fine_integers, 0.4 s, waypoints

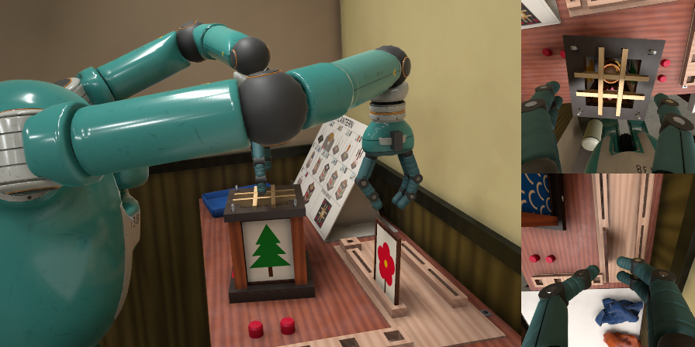R 596 -168 201, 0 1 -100, 100 -10 0, 24, tips 0 -21 145, 12 20 147, -12 20 147. L 407 -1 234, 2 4 -100, -26 -96 -4, 126, tips 0 75 145, 12 -74 146, -12 -74 147. Base. Camera 193 -922 506, 22 94 -27, 97 -25 -9
59636,-16819,20078,-23211,-21072,-38,2374,0,-2109,14533,1152,1976,14673,-1151,1974,14682,40732,-90,23407,-30770,4136,-169,12610,0,7494,14524,1151,-7431,14637,-1152,-7379,14664,0,0,0

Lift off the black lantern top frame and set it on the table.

59629,-16812,20084,-23204,-21083,-41,2386,0,-2149,14590,1151,1964,14678,-1152,1966,14721,40707,-175,23158,-30831,4332,-107,12610,0,7694,14424,1151,-7531,14537,-1152,-7579,14564,0,-4,2
